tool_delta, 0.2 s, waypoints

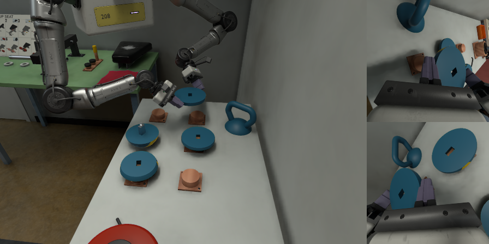R -18 507 817, 79 60 -14, -49 47 -73, 0. L 76 506 958, 44 59 -67, -49 -47 -74, 0. Base. Camera 653, 0 59 81, 100 0 0

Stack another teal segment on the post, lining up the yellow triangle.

R499530465495507509500 L476555509487493507501 B500500500
